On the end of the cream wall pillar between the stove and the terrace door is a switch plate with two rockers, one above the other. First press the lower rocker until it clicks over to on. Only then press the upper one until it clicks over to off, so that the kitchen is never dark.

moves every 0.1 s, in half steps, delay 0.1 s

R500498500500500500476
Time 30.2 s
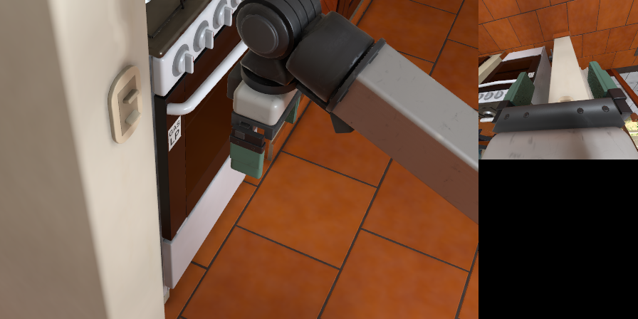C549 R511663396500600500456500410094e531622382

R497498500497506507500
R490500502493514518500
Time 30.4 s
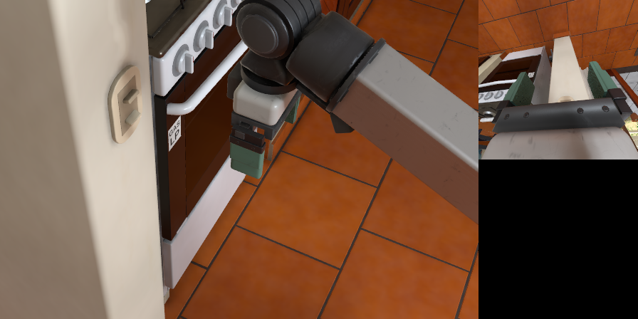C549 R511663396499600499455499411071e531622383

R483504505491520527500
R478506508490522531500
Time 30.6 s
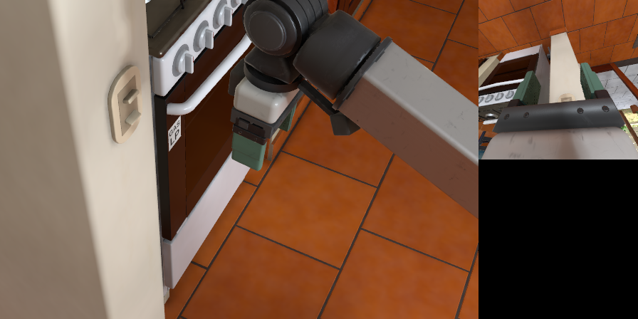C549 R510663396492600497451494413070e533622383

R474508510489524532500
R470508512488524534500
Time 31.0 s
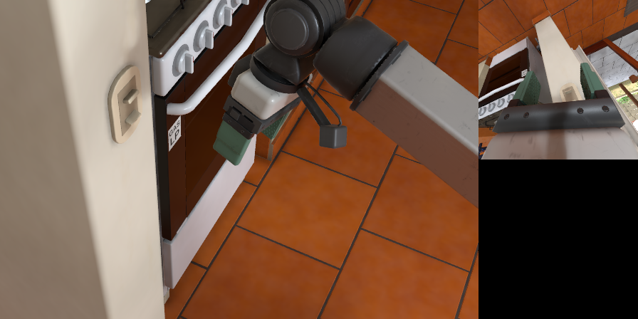C549 R503665399466594493440472425070e539627388

R467510515489524532500
R467510515489524532500
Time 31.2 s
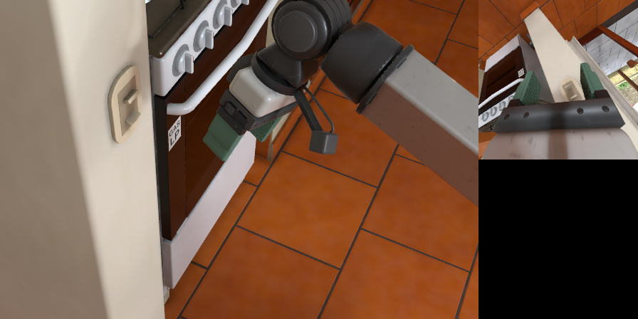C549 R501666400458590493438465430070e540629389

R469510516489524532500
R469508516489524532500
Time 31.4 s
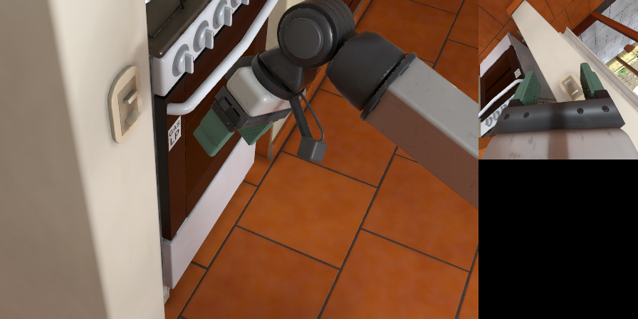C549 R497668402445583493437453439070e543634390

R469508516489524532500
R469508516489524532500
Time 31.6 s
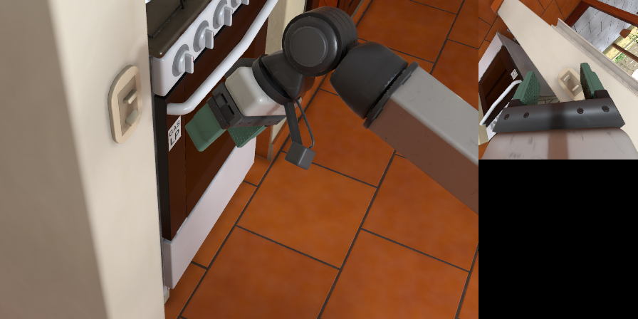C549 R494669404435576495438443446070e545638391

R469508516489524532500
R471508517489524532500
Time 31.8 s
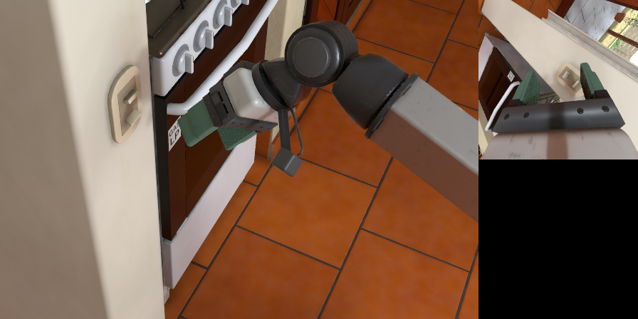C549 R491669405429570498439437452070e545640391

R471506517489526532500
R471506517489526532500
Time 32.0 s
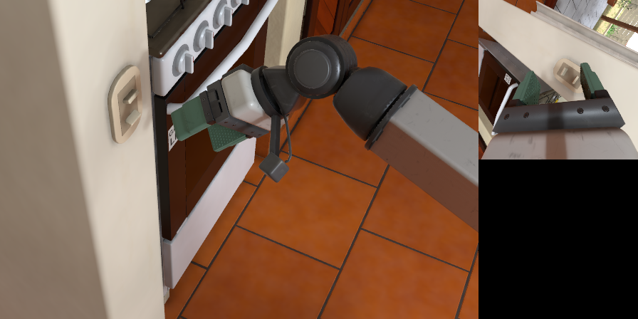C549 R487671407419559503445426462070e546647390

R471506517489524532500
R472504519489524532500
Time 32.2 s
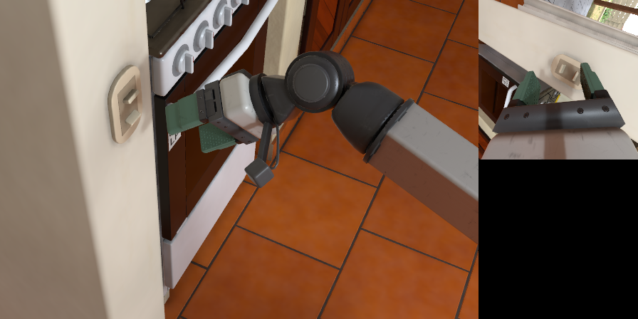C549 R485671408415552507449420468070e546650390

R473504517489524532500
R476502514489524532500
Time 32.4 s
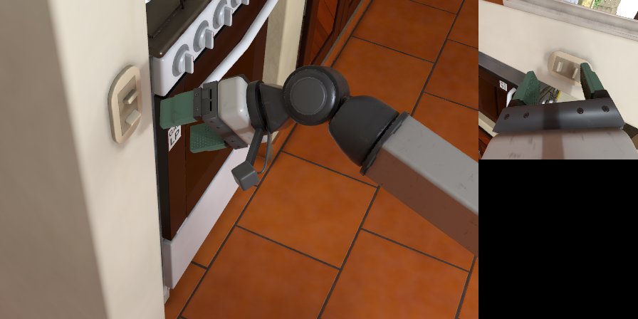C549 R482672410410542512456414475070e546655389

R480500512489524532500
R483498512489524532500
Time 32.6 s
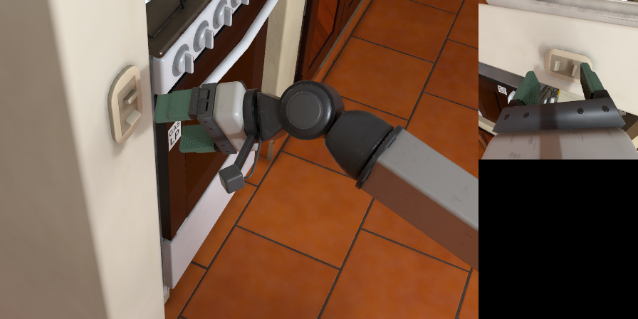C549 R479672412407530520467407484070e545661387

R486498511489524532500
R488496511491524534500
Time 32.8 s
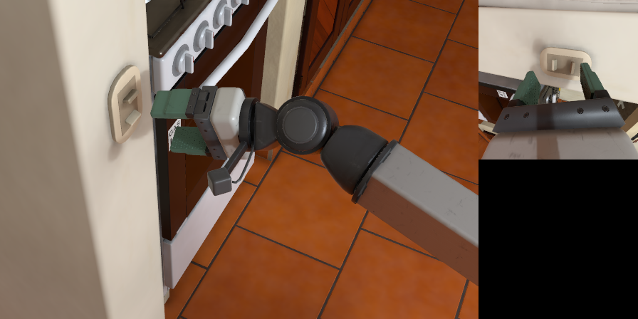C549 R478672413406523525474404488070e544664386

R491496511490524531500
R494498508491520527500
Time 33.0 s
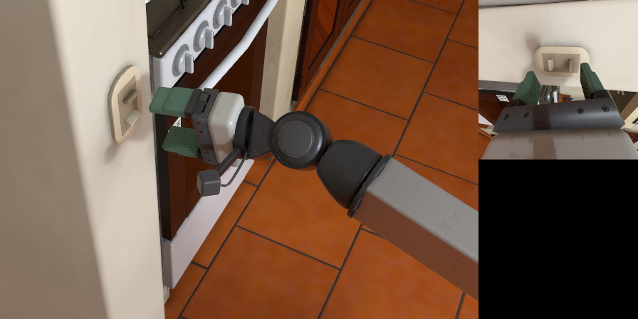C549 R477672414406512533485401494070e543668384

R496496505492516522500
R497496503495512516500
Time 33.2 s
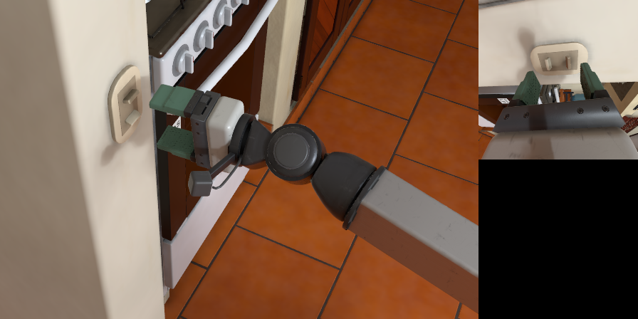C549 R476672415408504540495400498070e542673381

R497498503497508510500
R499498502499504504500
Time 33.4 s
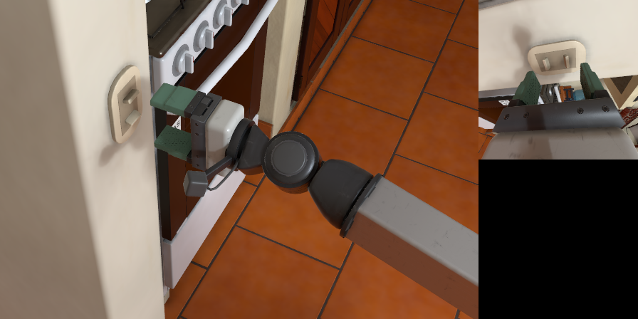C549 R476671415410501543499400500070e541674380

R499498502499502502500
hold
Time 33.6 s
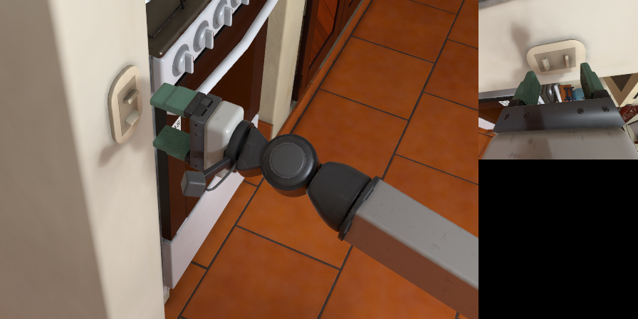C549 R476671415410500543500400500070e541674380

hold
R497498500
R487500507
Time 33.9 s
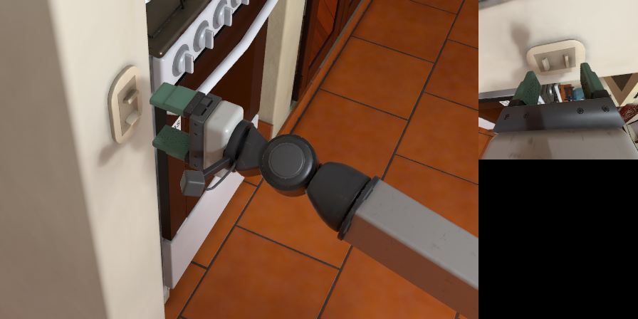C549 R476671415410500544500400500070e540674380

R473500514
R465500518
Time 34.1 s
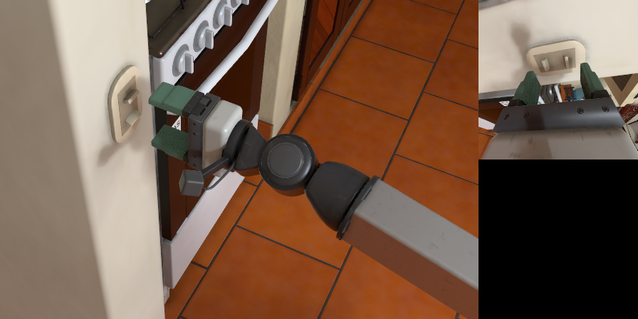C549 R475671416410500544500400500070e540674380

R465500518
R469500516
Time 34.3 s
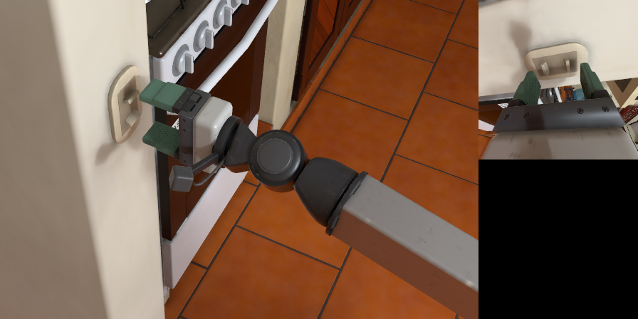C549 R471672418410500544500400500070e534674383

R474496513
R484490507
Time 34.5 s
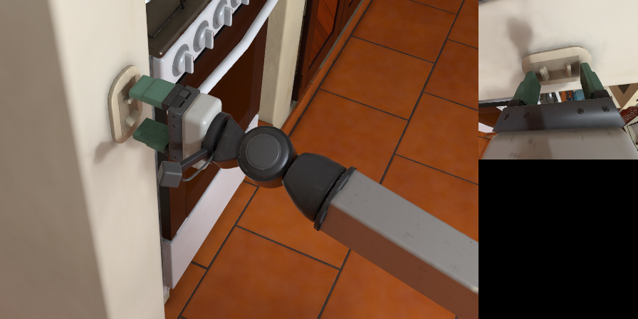C549 R468672419410500544500400500070e533674384

R493486505
R499482502
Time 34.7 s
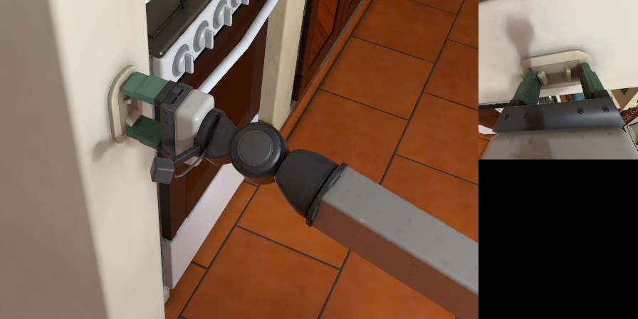C549 R466671420410500544500400500070e531673385

R500480500
R500480500
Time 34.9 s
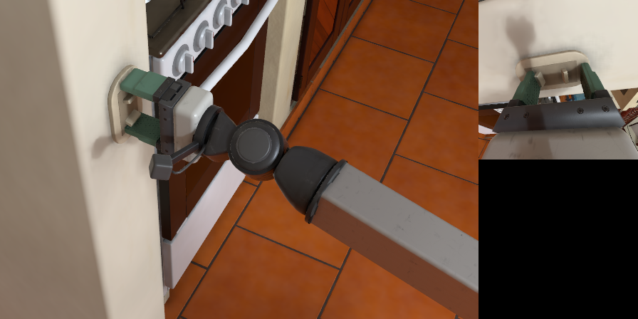C549 R466670420410501543499400500072e531672385

R497484500
hold
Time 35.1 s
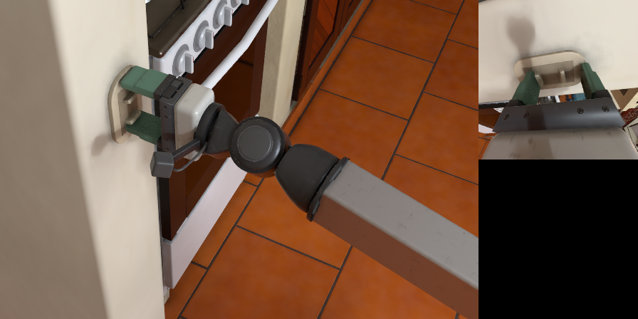C549 R467669420410502543499400501072e531671385

hold
R496498502
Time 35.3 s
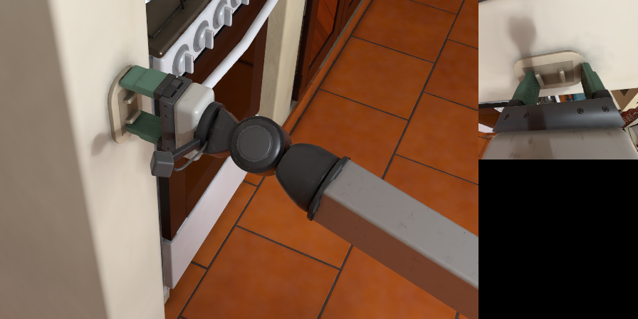C549 R467669420410502543498400501072e531671385

R496510502
R496522502
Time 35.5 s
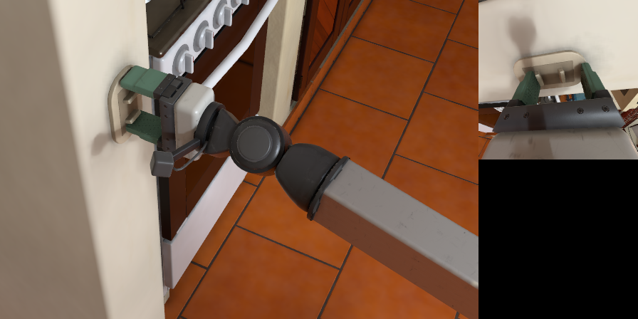C549 R466669420410501543499400501070e531672385

R500532500
R501532498
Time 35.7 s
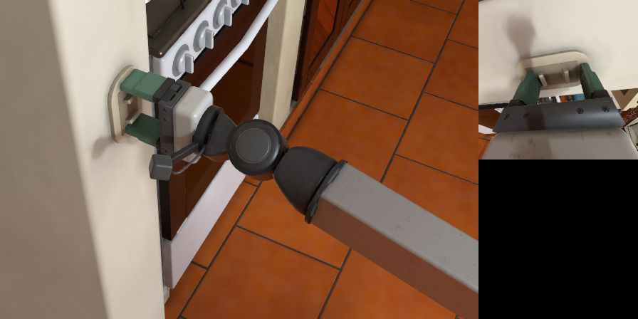C549 R466672421410501544500400500070e531675385

R501528498
R500516500
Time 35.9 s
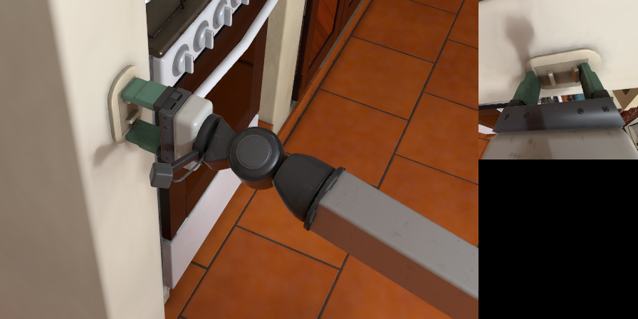C549 R466675421410500544500400500071e531677385

R497512500500500500500
R496510502
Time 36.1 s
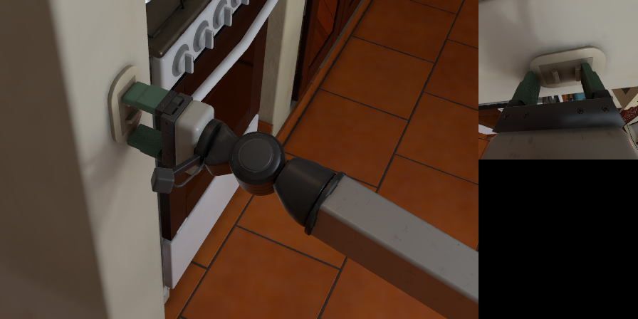C549 R467676420410499544501400500072e531679385

hold
hold
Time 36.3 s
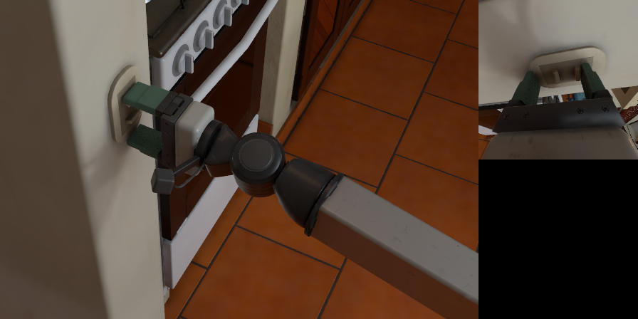C549 R467676420410499544501400500072e531679385

R504500498500500497522
R513492493
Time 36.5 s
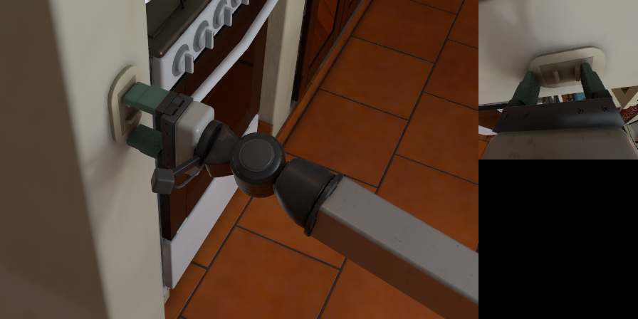C549 R467676420410499544501400500072e531679385

R538486482
R562484471
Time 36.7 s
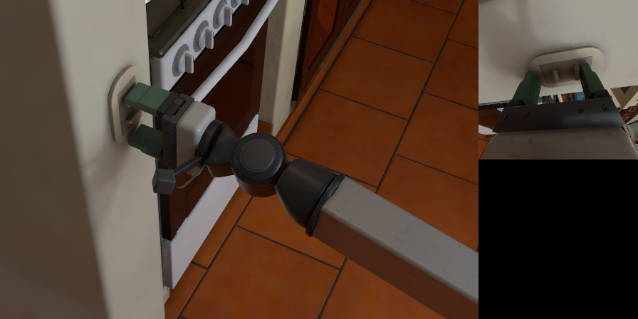C549 R468675419410499544500400500094e534677383

R584484460
R591488455
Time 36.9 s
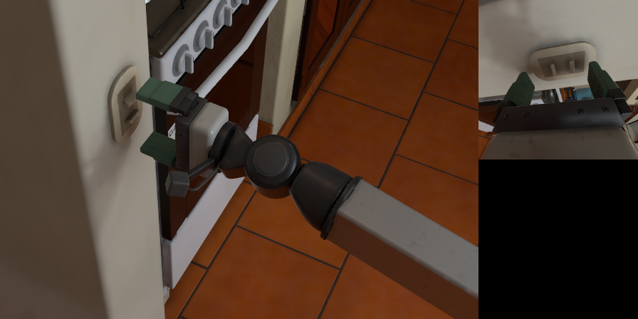C549 R475674416410500544500400500094e542676379

R582492459
R565496468
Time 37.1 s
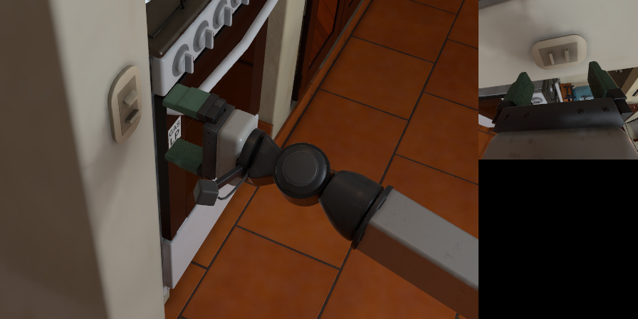C549 R485673411410500544500400500094e551676374

R535496482
hold
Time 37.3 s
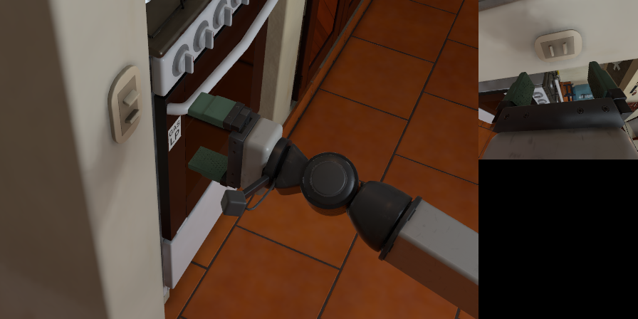C549 R491673408410500544500400500094e556675372

hold
hold
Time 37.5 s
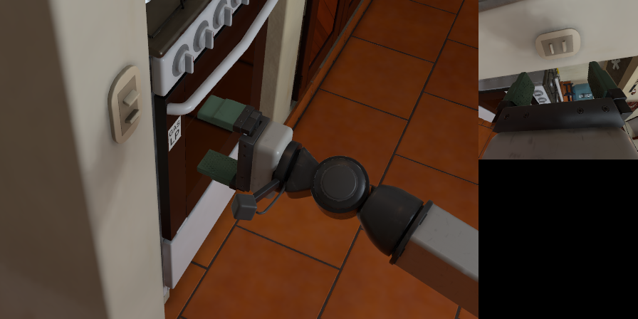C549 R492672408410500544500400500094e556675372

hold
hold
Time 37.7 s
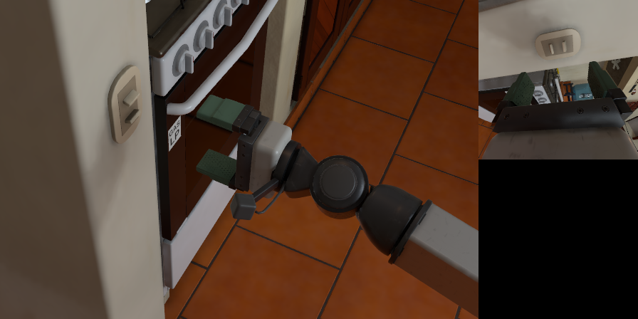C549 R491672408410500544500400500094e556675372

hold
hold
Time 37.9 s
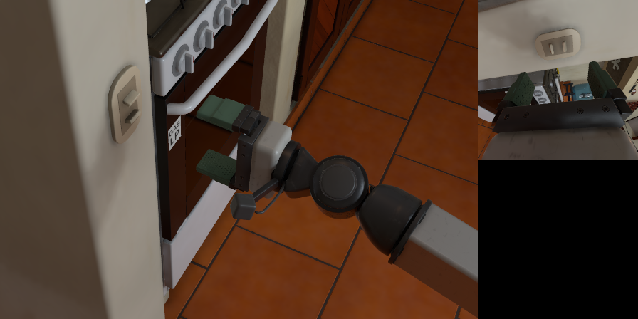C549 R491672408410500544500400500094e556675372

R500498500
hold
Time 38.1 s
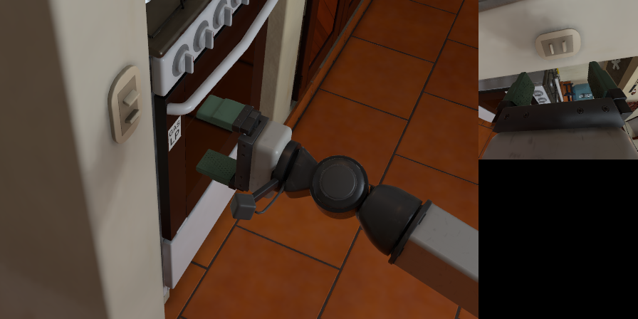C549 R491672408410500544500400500094e556675372

hold
hold
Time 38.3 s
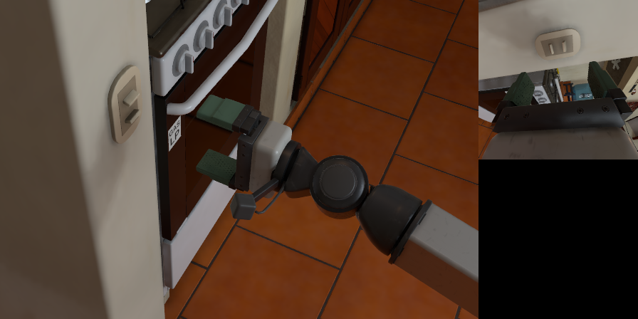C549 R491672408410500544500400500094e556675372

done
